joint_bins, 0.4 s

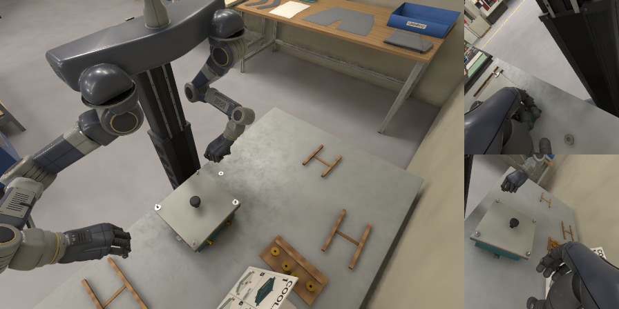R joints 106 71 -69 95 110 -109 -80, 266 -436 322, 0 -1 -100, 26 97 -1, 40, tips 15 19 124, 21 74 126, 4 74 125, -13 75 122, -28 76 109. L joints 11 -36 -21 126 24 -103 -104, 129 56 114, 0 0 -100, 42 91 0, 20, tips 17 -22 106, 17 -71 107, 6 -44 74, -10 -40 66, -21 -39 59. Torso joints 751. Base. Camera 654 -360 916, -47 45 -76, 73 68 -5

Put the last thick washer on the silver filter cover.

128 128 128 128 128 128 128 106 128 128 128 128 128 128 128 128 128 128 128 128 128 128 128 125 127 137 103 130 150 112 51 128 128 128 128 128 128 128 128 128 128 128 128 128 128 128 128 128 128 128
